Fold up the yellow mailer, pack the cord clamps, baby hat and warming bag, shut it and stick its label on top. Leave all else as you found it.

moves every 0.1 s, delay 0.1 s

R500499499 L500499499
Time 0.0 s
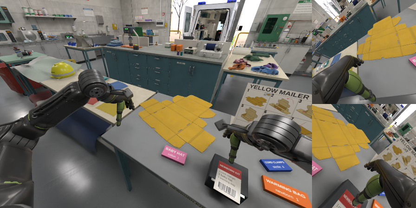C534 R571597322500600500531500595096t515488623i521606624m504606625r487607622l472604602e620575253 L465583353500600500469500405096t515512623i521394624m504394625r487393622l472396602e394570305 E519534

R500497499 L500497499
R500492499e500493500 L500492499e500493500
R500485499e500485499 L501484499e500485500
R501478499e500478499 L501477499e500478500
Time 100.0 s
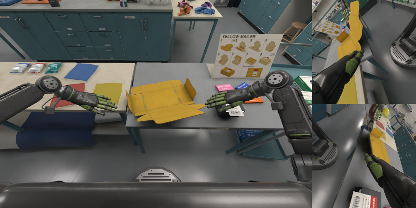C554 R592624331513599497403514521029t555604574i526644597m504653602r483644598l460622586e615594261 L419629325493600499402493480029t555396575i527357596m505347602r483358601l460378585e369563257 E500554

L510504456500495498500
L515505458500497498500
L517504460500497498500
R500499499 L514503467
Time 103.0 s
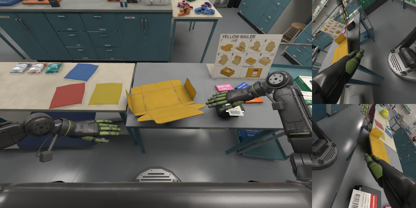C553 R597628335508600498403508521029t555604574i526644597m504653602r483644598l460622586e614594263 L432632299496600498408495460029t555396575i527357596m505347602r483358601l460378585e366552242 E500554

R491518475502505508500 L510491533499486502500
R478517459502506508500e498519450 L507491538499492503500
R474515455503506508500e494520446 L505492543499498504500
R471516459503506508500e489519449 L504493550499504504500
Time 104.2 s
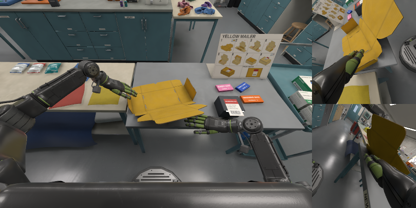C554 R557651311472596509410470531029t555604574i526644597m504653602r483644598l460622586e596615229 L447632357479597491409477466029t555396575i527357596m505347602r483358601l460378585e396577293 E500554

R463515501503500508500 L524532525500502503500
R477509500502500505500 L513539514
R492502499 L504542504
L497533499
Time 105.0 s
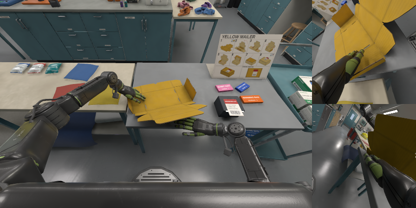C553 R547655312465593512412463530029t555604574i526644597m504653602r483644598l460622586e589619229 L453654365479597493408478468032t555396575i527357596m506343597r483356599l460378585e409585298 E500554

Lr500498497
Lm497507508
L499507497
Lr499499497
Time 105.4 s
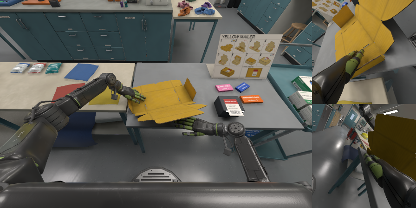C553 R547655312465593512412463530029t555604574i526644597m504653602r483644598l460622586e589619230 L452655365480598494408479468032t555396575i527357596m506343597r483356598l460378585e409585298 E500554

Lm496508510
R500500501 Lm496509511r499498497
Lr499498496
Lr499498495
Lm496510511r500497494
Lm496511512r500498495
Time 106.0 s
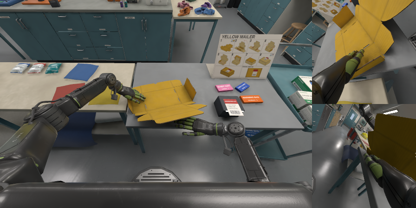C553 R547655312465593512412463530029t555604574i526644597m504653602r483644598l460622586e589619230 L452655365480598494408480468031t555396575i527357596m505343597r482354595l460378585e408586298 E500554

Lr501500501
R490499503501500501500 L497509497m496512513r500501502
R472498508501499502500 L495512497m496512513r500502504
R459498511501499503500e478511512 L495513497m496513514
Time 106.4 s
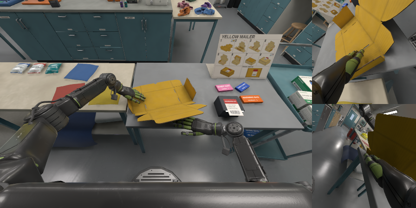C553 R541655314463592512412461529029t555604574i526644597m504653602r483644598l460622586e587620232 L452655365481598495407480468031t555396575i527357596m505343598r482354596l460378585e408586298 E500554

R455498512501499504500e474512513 L495513497m496514515
R457493513500499502500
R461485514499500497500 L496511497m496515516
R467478516497502491500 Lm496516517r501500500
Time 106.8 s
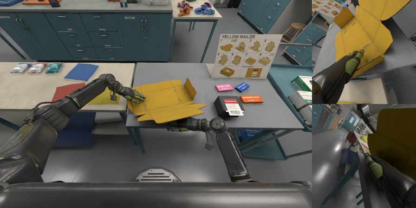C553 R523652319462592512413461528029t555604574i526644597m504653602r483644598l460622586e578624239 L452655365482598495407482468032t555396575i527356596m505342597r482354597l460378585e408586297 E500554

R474473519495503487500l500501499 Lm496517517
R482472522494504484500e488498543 Lm496518518r500501501
R489474524494504483500e486495547 Lm496519519
R491478527494504483500 Lm496519519
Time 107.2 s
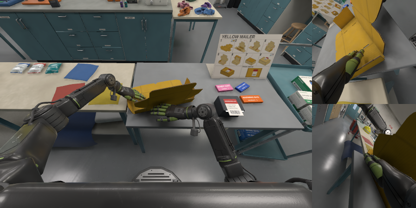C553 R516642328485599506408484535029t555604574i526644597m504653602r483644598l461623586e573623256 L452655365482598495407482468031t555396575i527356596m505343598r482355597l460378585e408586297 E500554

R490481529493505483500 Lm496520519
R488486532493505484500e490477557 Lm496521520
R486492537493504484500e494469558 Lm496522520
R489502537494504487500e496468550 Lm496522520
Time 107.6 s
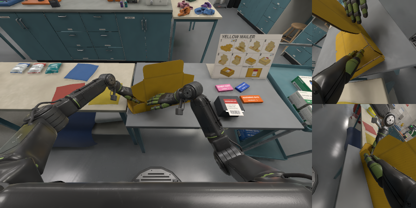C553 R512636342510599495410511542029t555604574i526644597m504653602r484644598l460623585e568614280 L453655365482598496407482468031t555396575i527356596m505344598r482355598l460378585e408586297 E500554

R492513531496504492500e499475534 Lm496523521
R496516521r498500500e502485519
R499509510500501499500r497500501e502493508 Lm496524521
Rr495500501 Lt500499499
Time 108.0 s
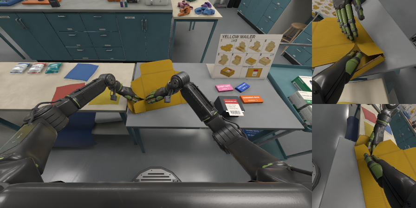C553 R510640351517598491412519544030t555604574i526644597m504653602r486645598l460623585e568606290 L453655365483598496407482468031t554396575i527356596m505344599r482355598l460378585e408586297 E500554

Rm500500501r495500500 Lm495525522
Rr494501499 Lt501500499
R505494494500500501500r494500499 Lt502500500m495526522
R514483483501499503500r493501499 Lm495526522
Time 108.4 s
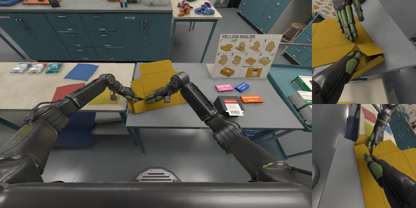C553 R511640350516598492412518544030t555604574i526644597m504653603r483645598l460623585e569607290 L453655365483598496407483468030t555396574i527356596m505345600r482355598l460378585e408586297 E500554

R523481472502497507500m500500499 Lm495527523
R527490465504496510500 Lt501501500
R529499462504497511500r499502497 Lt500500501m495527522
R529503462503497509500r500501498 Lt499500500
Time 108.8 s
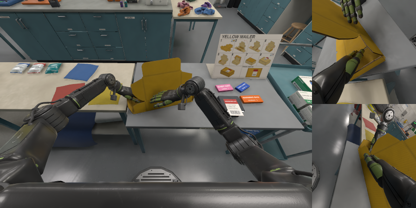C553 R520635337504600499409504541029t555604574i526644597m504653602r479646597l460623585e584611276 L453655365483599496407483468030t556397574i527356596m504346601r482355598l460378585e408586297 E500554

R528505464502498506500r501501498
R526506469502498505500r502499501
R521507475502498505500r503499502 Lm496526521
R516508481501498504500
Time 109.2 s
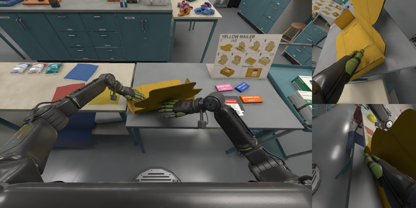C553 R531638324495600503407494537030t555604574i526644597m504653602r481646596l460623585e597612258 L453655365483599496407483468029t555396574i527356596m504347602r482355598l460378585e408586297 E500554

R513509485501498504500e511499474
R512510486501498504500
R515509487501498503500
R520506488501498502500
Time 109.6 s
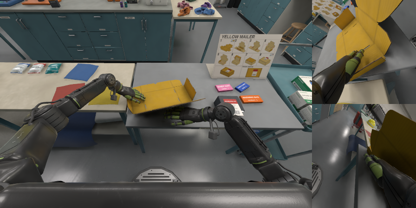C553 R537642317489599504407488534030t555604574i526644597m504653602r482645597l460623585e602611248 L453655365483598496407483468030t555396574i527356596m504347602r482355598l460378585e408586297 E500554

R530501491500498500500 L495505497
R542496493499499498500 L500489498
R551492495498499496500 L498473498
R553490495498499495500e524475488 L489462495497499506500m499520513
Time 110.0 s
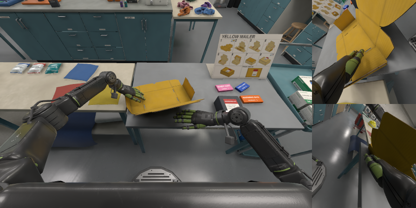C554 R554640313491600503406490532030t555604574i526644597m504653602r482645597l460623585e612602240 L453649364479598493408478468019t555396574i527356596m500367620r482355598l460378585e407583297 E500554

R552489494498498495500 L485456493499500502500m502499499
R549490493499498495500 L485458490500500499500m503482487
R544490495499498495500 L487463490501501497500m503481486
R539491497498498495500 L489466491501501495500m502486489
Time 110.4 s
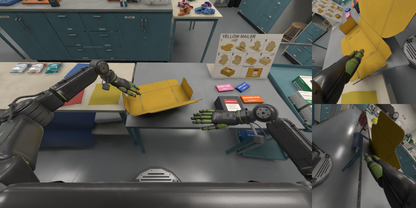C554 R575636311497600501404497529030t555604574i526644597m504653602r482645597l460623585e621592235 L448632361480598494407479469025t555396574i527356596m503357612r482355598l460378585e398577295 E500554

R535491499498499496500 L491474494501501496500m501490490e486488494
R533492499499499496500 Le494493498
R525493499499498496500 L499497499
R512496499
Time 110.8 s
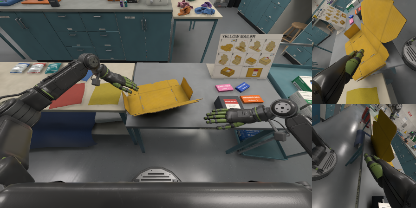C554 R589632311503600499404503527030t555604574i526644597m504653602r482645597l460623585e624586235 L446625360484599495406483469029t555396574i527356596m504347602r482355598l460378585e395574293 E500554

L499499499
hold
hold
hold
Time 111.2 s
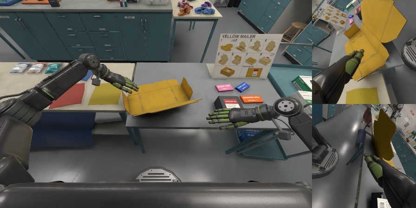C554 R590632311503600499404503527030t555604574i526644597m504653602r482645597l460623585e624585235 L446625360484598495406483469029t555396574i527356596m504347602r482355598l460378585e395574293 E500554

hold
R498499498
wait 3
Lt503502501i500502502
Lt519519512i498510511m500506507r500502502
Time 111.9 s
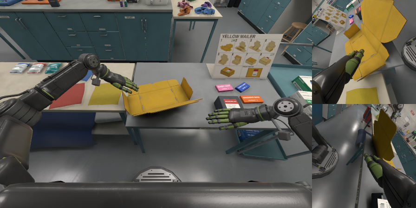C554 R590632311503600499404503527030t555604574i526644597m504653602r482645597l460623585e624585235 L446625360484598495406483469029t555396574i527357596m504347602r482355598l460378585e395574293 E500554

Lt521547530i496520519m500521516r502511510l502503504
Lt499575544i495527521m500530519r503517515l505508510
Lt456588538i496526516m500537515r504527518l509515515
Lt442569520i498518510m500526508r503522512l509515513
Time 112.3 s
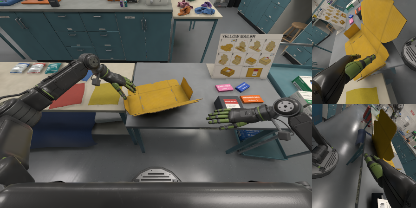C554 R590632311503600499404503527030t555604574i526644597m504653602r482645597l460623585e624585235 L446625360484598495406483469064t571456613i522381618m504373620r485369610l464383592e395574293 E500554

Lt460539504m500514503r502517508l506509507
Lt484518497r501510503
Lt492507498
L500500498500500498500t494488500i500511501m500513500r500514501l501509505
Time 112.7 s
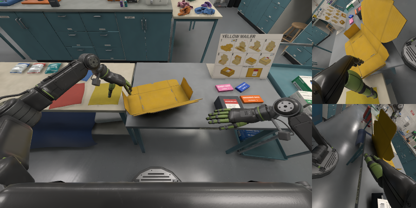C554 R590632311503600499404503527030t555604574i526644597m504653602r482645597l460623585e624585235 L446625360484598495406483469096t520510624i521395624m504393626r487392621l471395602e395574293 E500554

L501501498501500496500t496489501i500512501r500513500
L501502497502500495500t499487501i500512500m500511500r500512500l501509504
L501502497502501495500i500510500m500511500r500512500l501510503
L500502497502501495500i500511500m500511500r500513500l500509502
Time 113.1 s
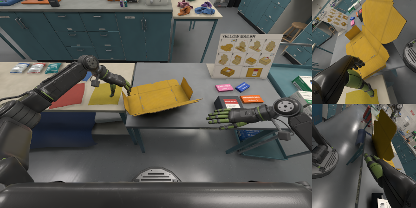C554 R590632311503600499404503527030t555604574i526644597m504653602r482645597l460623585e624585235 L447626359489599496406488469074t515497627i521409625m504407626r487407621l473406607e393576291 E500554

L501502497502501494500t500498498i500511500m500512500r500512500l500515501
L501502496502501494500t500493499i500511500m500512500r500512500l500514501
L502503496501501495500t500491500i500512500m500512500r500512500l500512500
L501502497501500495500t499489500i500511500m500512500r500511500l500505500
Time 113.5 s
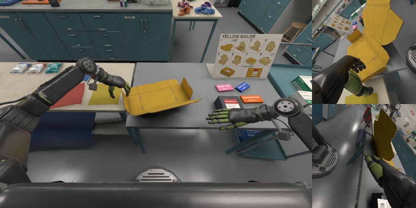C554 R590632311503600499404503527030t555604574i526644597m504653602r482645597l460623585e624585235 L448628359497600499405497471053t515491624i521423626m504423626r487424622l473424609e392578288 E500554

L501502497502500494500t500489500i500506500m500506500r500505500l500504500
L501502497502501494500t500489500i500503500m500504500r500503500l500503500
L501503497502501495500t500498499i500503499m500502499r500501500
L501503497502501495500t501490497i500507498m500505498
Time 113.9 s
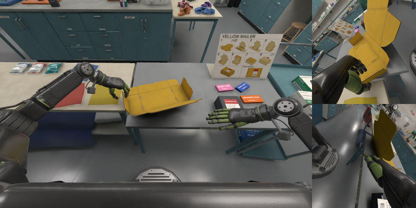C554 R590632311503600499404503527030t555604574i526644597m504653602r482645597l460623585e624585235 L449629358505600501404505471031t515478625i521432626m504432626r487432622l472429609e391580286 E500554

L502504497501501496500t500497500i500502500m500501500
L502505498500500497500t501487498i500505499m500503499
L501506499500500498500t501480495i500509498m500505499
L501507499t499502501i500496501m500498501
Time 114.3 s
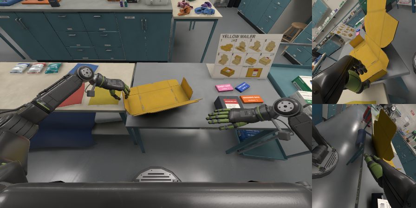C554 R590632311503600499404503527030t555604574i526644597m504653602r482645597l460623585e624585235 L450631357510599503405510472017t516469623i521438624m504435624r487432622l472430609e391582285 E500554

L501508499
L501508500m500496501
L501508500
L501508499
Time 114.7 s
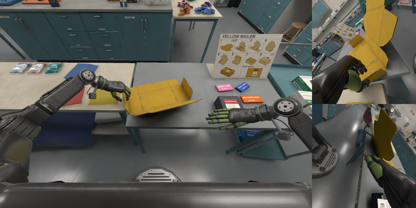C554 R590632311503600499404503527030t555604574i526644597m504653602r482645597l460623585e624585235 L450635358510599503405511472025t515473624i521433626m504433625r487432622l472430609e392584285 E500554

L501509499
L501509500
L501508500
L501507499
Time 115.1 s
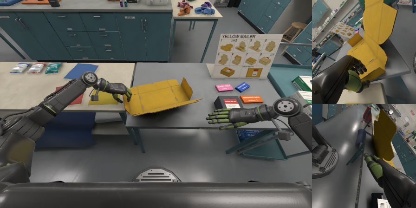C554 R590632311503600499404503527030t555604574i526644597m504653602r482645597l460623585e624585235 L451639358510599503405511472026t515474624i521433626m504433625r487432622l472430609e394586285 E500554

L501508499
L500506499
L500503499
hold
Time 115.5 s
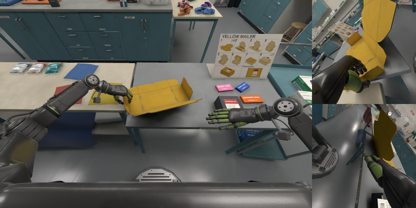C554 R590632311503600499404503527030t555604574i526644597m504653602r482645597l460623585e624585235 L451642358510599503404510472026t515474624i521433626m504433625r487432622l472430609e394587285 E500554

hold
Lt501496499i500503499m500501499r500503500l500503500
Lt501490498i500506499m500503499
Lt500496500i500502500m500501500r500504500l500505500
Lt501489497i500506498m500503499r500503500
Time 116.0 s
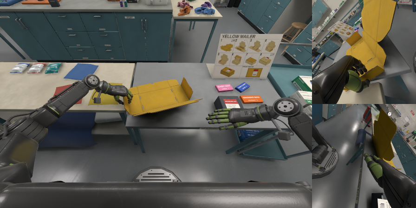C554 R590632311503600499404503527030t555604574i526644597m504653602r482645597l460623585e624585235 L452643358510599503404510472017t515468623i521437625m504435625r487435622l472433609e394587285 E500554

Lt500501501i500501500m500503500
Lt500495499i500504500m500501500r500504500l500503500
Lt501486495i500508498m500503499r500501500l501500500
Lt502477491i499513496m500506498r500499500l500499500
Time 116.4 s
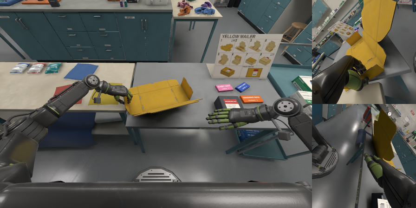C554 R590632311503600499404503527030t555604574i526644597m504653602r482645597l460623585e624585235 L452643358510599503404511472010t516463623i521440625m504437624r487439622l472437609e394587285 E500554

Lt502485494i500508497r500503500l500504500
Lt502484493i499512496m500504499
Li500513495
Lt502483492i499515494m500505499r500504500l500503500
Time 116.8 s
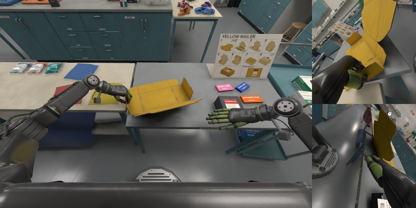C554 R590632311503600499404503527030t555604574i526644597m504653602r482645597l460623585e624585235 L452643358510599503405511472000t516455621i520443624m504442623r487441622l472440609e394587285 E500554

Ll500503500
Lt502482492i499516494m500505499r501505498
Lt503481491m500505498r501505498
Lt503480490l501502500
hold
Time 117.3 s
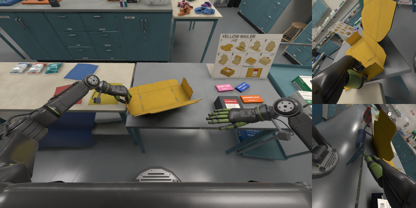C554 R590632311503600499404503527030t555604574i526644597m504653602r482645597l460623585e624585235 L451643358510599503404511472000t516456621i521444625m504443624r488444622l472443609e394587285 E500554

Lt502479490i499516493m501506498r500503499l500502500
hold
L502498492501495500500
L508497478500487500500e480496481
L513497467500482500500
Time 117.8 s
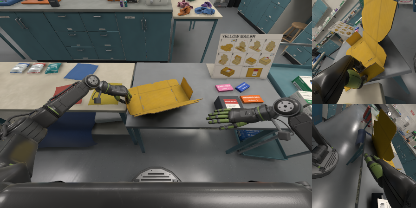C554 R590632311503600499404503527030t555604574i526644597m504653602r482645597l460623585e624585235 L452642355510599504406511468000t516457622i522445624m505444624r487444622l472444610e390586281 E500554

L516497464500481500500
L518497465500481500500
L521498467499480500500
L523499470499480500500
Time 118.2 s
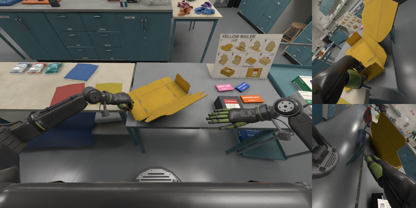C554 R590632311503600499404503527030t555604574i526644597m504653602r482645597l460623585e624585235 L460641341508599506418510443000t516457622i522444625m505444624r487444622l472444610e384585272 E500554

L524499472500480500500
L526499475500480499500
L527499476500480499500
L528499479500480500500
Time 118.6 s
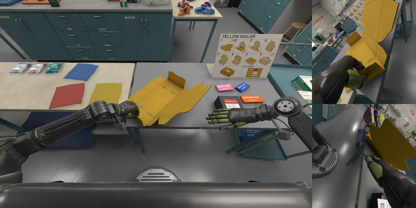C554 R590632311503600499404503527030t555604574i526644597m504653602r482645597l460623585e624585235 L471641329507599508437511423000t516457622i522445625m505444624r487444622l472444610e389596267 E500554

L530499483501479500500
L531498486501480500500
L532498488500480500500
L533499490500480500500
